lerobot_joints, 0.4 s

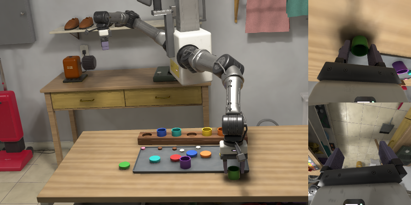R joints 125 51 -101 109 -64 98 -123, 453 -251 330, 0 0 -100, 0 -100 0, 94. L joints 49 104 -98 47 133 -64 5, 85 896 38, 0 1 -100, 96 -29 0, 48. Torso joints 341. Base. Camera 546 2113 763, -14 -93 -33, -98 18 -8
{"right_j1.pos": 125.0, "right_j2.pos": 50.8, "right_j3.pos": -101.4, "right_j4.pos": 108.5, "right_j5.pos": -64.2, "right_j6.pos": 98.3, "right_j7.pos": -122.6, "right_grip.pos": 100, "left_j1.pos": 48.8, "left_j2.pos": 103.7, "left_j3.pos": -98.3, "left_j4.pos": 46.9, "left_j5.pos": 133.4, "left_j6.pos": -63.9, "left_j7.pos": 5.2, "left_grip.pos": 51, "t1.pos": 340.6, "forward.pos": 0.0, "left.pos": 0.0, "turn_left.pos": 0.0}

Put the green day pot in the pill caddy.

{"right_j1.pos": 125.0, "right_j2.pos": 50.8, "right_j3.pos": -101.4, "right_j4.pos": 108.5, "right_j5.pos": -64.2, "right_j6.pos": 98.3, "right_j7.pos": -122.6, "right_grip.pos": 100, "left_j1.pos": 48.9, "left_j2.pos": 103.4, "left_j3.pos": -98.9, "left_j4.pos": 46.7, "left_j5.pos": 133.8, "left_j6.pos": -63.5, "left_j7.pos": 5.0, "left_grip.pos": 43, "t1.pos": 340.6, "forward.pos": 0.1, "left.pos": 0.0, "turn_left.pos": 0.0}
